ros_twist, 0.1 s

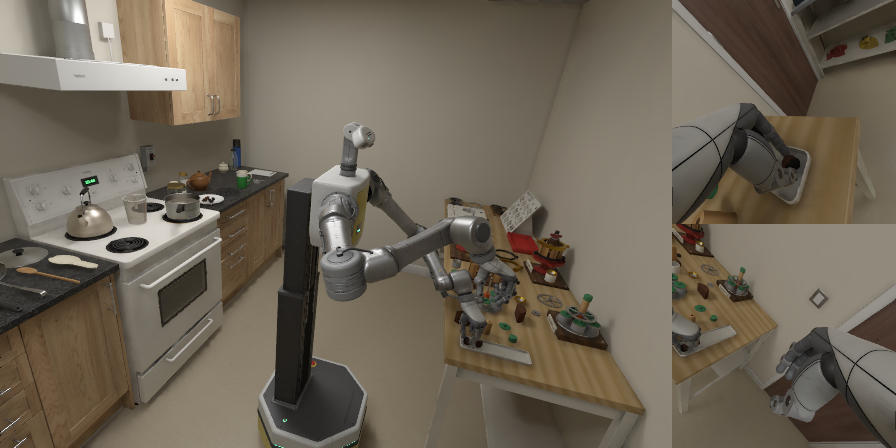R 588 -389 1243, 0 0 -100, 96 30 0, 33, tips 15 26 134, 25 75 135, 7 75 135, -11 43 71. L 626 -81 876, 1 0 -100, -71 70 0, 10, tips 15 -31 134, 17 -67 136, 7 -47 74, -11 -44 66. Base. Camera 360 -1341 1772, -22 90 -37, 96 27 9

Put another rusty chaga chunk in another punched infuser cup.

right_twist: {linear: {x: 0.000, y: 0.000, z: 0.000}, angular: {x: 0.00, y: 0.00, z: 0.00}}
right_gripper: {position: 0.033}
right_thumb: {thumb_x: 0.000, thumb_y: 0.000, thumb_z: 0.000}
right_index: {index_x: 0.000, index_y: 0.000, index_z: 0.000}
right_middle: {middle_x: 0.000, middle_y: 0.000, middle_z: 0.000}
right_ring: {ring_x: 0.000, ring_y: 0.000, ring_z: 0.000}
left_twist: {linear: {x: -0.009, y: 0.055, z: 0.156}, angular: {x: 0.00, y: -0.01, z: 0.09}}
left_gripper: {position: 0.000}
left_thumb: {thumb_x: 0.000, thumb_y: 0.000, thumb_z: 0.000}
left_index: {index_x: 0.000, index_y: 0.000, index_z: 0.000}
left_middle: {middle_x: 0.000, middle_y: 0.000, middle_z: 0.000}
left_ring: {ring_x: 0.000, ring_y: 0.000, ring_z: 0.000}
cmd_vel: {linear: {x: 0.000, y: 0.000}, angular: {z: 0.00}}
